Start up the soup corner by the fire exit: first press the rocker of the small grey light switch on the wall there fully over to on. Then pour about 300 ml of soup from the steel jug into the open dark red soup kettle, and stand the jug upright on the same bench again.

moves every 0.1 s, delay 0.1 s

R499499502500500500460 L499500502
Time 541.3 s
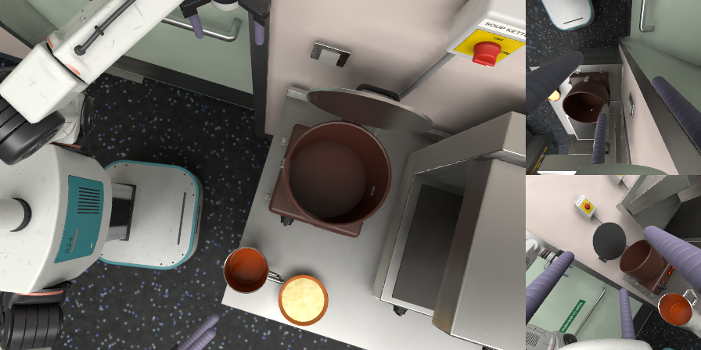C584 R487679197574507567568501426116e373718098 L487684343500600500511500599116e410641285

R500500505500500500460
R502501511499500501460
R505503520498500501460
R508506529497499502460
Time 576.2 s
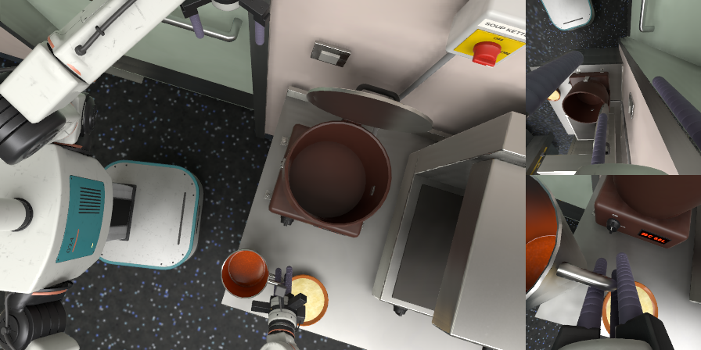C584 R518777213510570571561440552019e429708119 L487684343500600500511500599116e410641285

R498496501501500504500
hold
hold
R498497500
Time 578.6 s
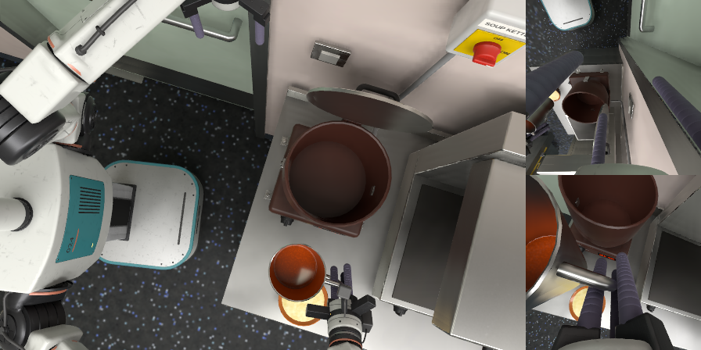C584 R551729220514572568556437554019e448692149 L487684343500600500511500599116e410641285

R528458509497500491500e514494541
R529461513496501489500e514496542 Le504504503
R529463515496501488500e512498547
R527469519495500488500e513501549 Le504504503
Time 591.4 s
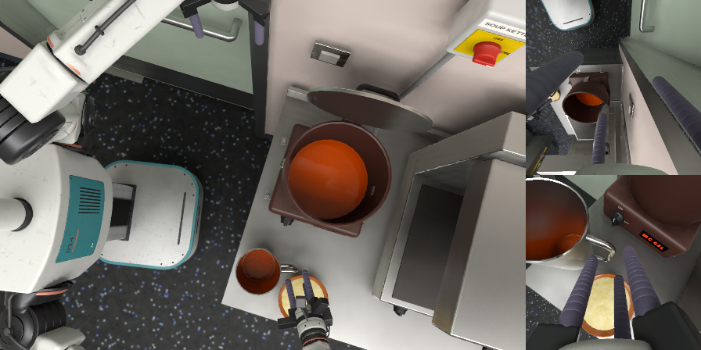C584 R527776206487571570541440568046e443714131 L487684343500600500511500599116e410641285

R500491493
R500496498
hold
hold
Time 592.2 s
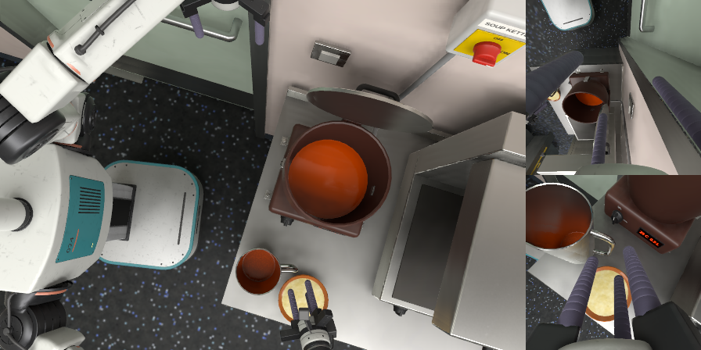C584 R528772202487571570541440569046e442712131 L487684343500600500511500599116e410641285

hold
hold
hold
hold
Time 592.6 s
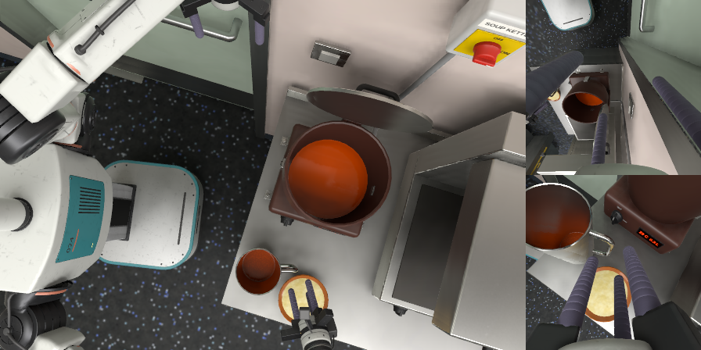C584 R529772202487571570541440569046e442712131 L487684343500600500511500599116e410641285

hold
hold
hold
hold
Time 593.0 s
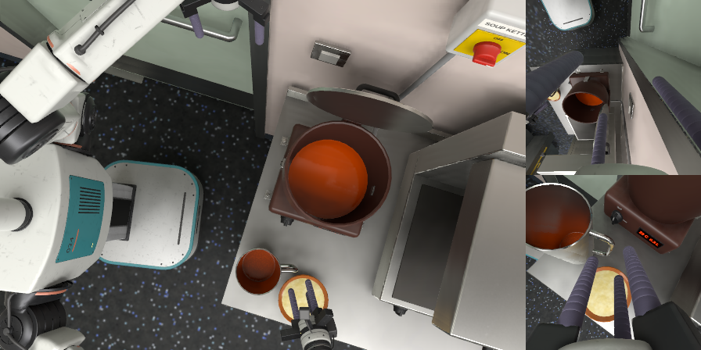C584 R528772202487571570541440569046e442712131 L487684343500600500511500599116e410641285

hold
hold
hold
hold
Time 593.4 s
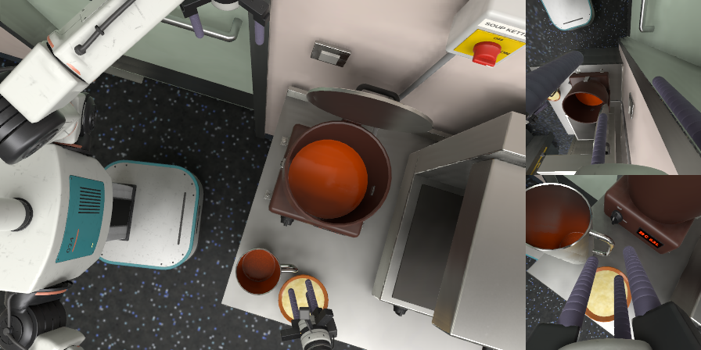C584 R528772202487571570541440569046e442712131 L487684343500600500511500599116e410641285

hold
hold
hold
hold
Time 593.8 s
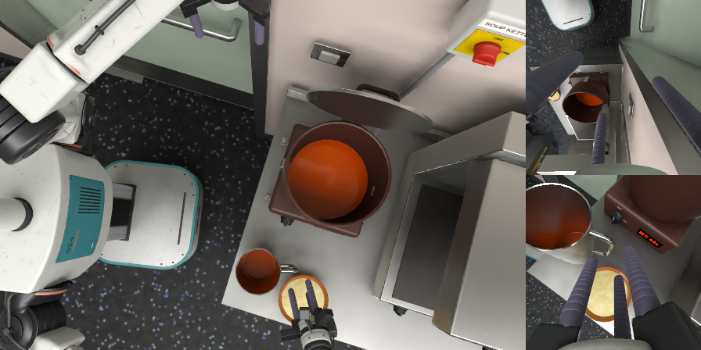C584 R528772202487571570541440569046e442712131 L487684343500600500511500599116e410641285

done
